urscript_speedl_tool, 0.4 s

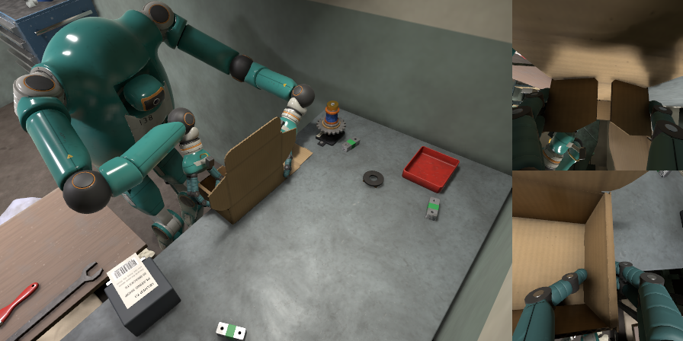R -205 733 593, 22 84 -49, -67 -23 -70, 25, tips 0 -23 145, 12 18 146, -12 19 146. L -45 730 721, -55 55 -63, 75 0 -66, 126, tips 0 81 143, 12 -71 146, -12 -75 145. Base. Camera 1614, -7 72 69, 99 10 0

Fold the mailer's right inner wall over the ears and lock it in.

speedl(in_tool([-0.002, 0.008, 0.001, 0.16, 0.00, 0.10]), a=5) # right
rq_move(243) # right
set_thumb([0.000, 0.004, -0.002]) # right
set_index([0.000, -0.007, 0.000]) # right
set_middle([0.000, -0.006, -0.003]) # right
speedl(in_tool([0.000, 0.000, 0.000, 0.00, 0.00, 0.00]), a=5) # left
rq_move(8) # left
set_thumb([0.000, 0.003, -0.001]) # left
set_index([0.000, 0.000, 0.000]) # left
set_middle([0.000, 0.000, 0.000]) # left
set_base([0.000, 0.000, 0.000])
